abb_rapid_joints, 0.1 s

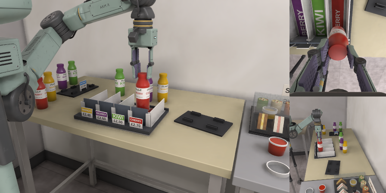R joints -22 118 67 103 -123 -104 -93, 554 -256 1051, 0 0 -100, 4 -100 0, 34. Torso joints 594. Base. Camera -127 -595 1241, 85 41 -34, 44 -90 1
MoveAbsJ [-22.5,117.8,66.6,103.0,-123.0,-103.7,-92.7], vmax, fine, tool0;
g_MoveTo 34.1;
Set_torso [593.7];
Set_base [0.0,0.0,0.0];

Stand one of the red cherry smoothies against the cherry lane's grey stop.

MoveAbsJ [-22.8,116.9,67.1,104.5,-122.3,-102.6,-93.2], vmax, fine, tool0;
g_MoveTo 28.5;
Set_base [0.1,-0.1,0.0];
